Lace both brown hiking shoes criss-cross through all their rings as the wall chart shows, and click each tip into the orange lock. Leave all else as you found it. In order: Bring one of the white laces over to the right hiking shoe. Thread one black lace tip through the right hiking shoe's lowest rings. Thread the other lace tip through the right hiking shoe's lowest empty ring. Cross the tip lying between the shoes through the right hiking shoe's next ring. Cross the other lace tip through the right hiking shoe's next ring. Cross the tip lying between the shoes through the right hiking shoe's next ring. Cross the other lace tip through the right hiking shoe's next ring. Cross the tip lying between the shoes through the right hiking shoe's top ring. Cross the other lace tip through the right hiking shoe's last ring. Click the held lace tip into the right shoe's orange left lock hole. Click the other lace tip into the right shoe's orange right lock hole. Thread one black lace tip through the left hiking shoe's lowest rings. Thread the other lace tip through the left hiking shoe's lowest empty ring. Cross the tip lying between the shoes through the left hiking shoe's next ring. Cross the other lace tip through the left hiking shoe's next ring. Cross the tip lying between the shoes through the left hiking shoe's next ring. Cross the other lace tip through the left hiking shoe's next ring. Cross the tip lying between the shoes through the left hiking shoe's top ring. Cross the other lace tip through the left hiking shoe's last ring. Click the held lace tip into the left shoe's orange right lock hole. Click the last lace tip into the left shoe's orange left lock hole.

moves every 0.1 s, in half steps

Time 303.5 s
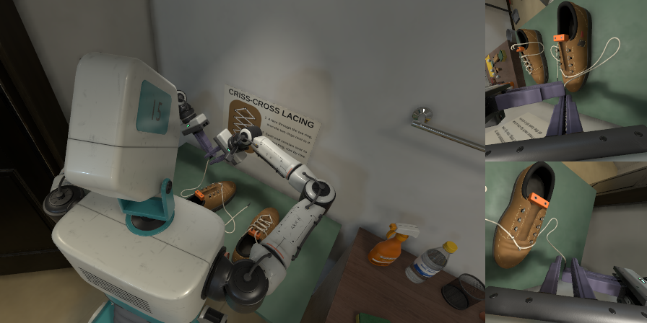C543 R484683446445577533434436539013e566635364 L488684453555577467434564539003e393634426

R497508505
hold
hold
L502498498498500500500
hold
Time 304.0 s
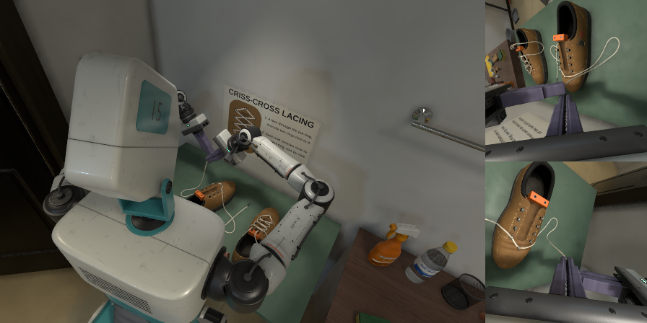C543 R483683446445577533434436539004e566636365 L488684453555577468434564539003e393634426

hold
hold
hold
L500500498500500500511
hold
hold
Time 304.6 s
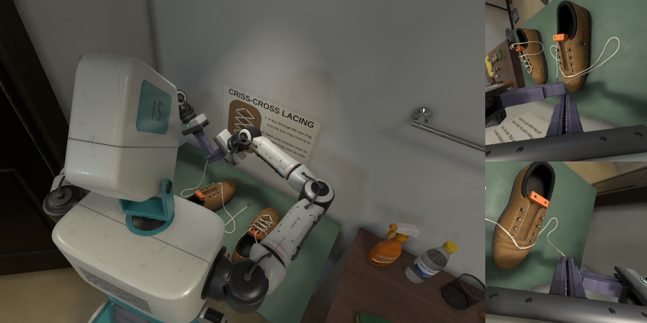C543 R483684446445577533434436539004e566635365 L488684453555577468434564539003e393634426

hold
L500500500
hold
L498498502
L496496501
L493492505500498500500
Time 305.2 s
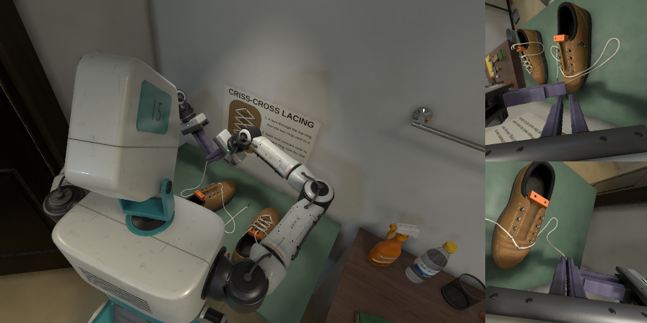C543 R483684447445577533434436539004e566636365 L487683453555577467434564539014e393634426

R500500498 L484490507497494503500
R501504496500494492500 L471492510494484511500
R505512495501482476500 L454506513489464522500
R508518493500472461500 L443518510481448531500
R511524488499460451500 L441526506472438535500
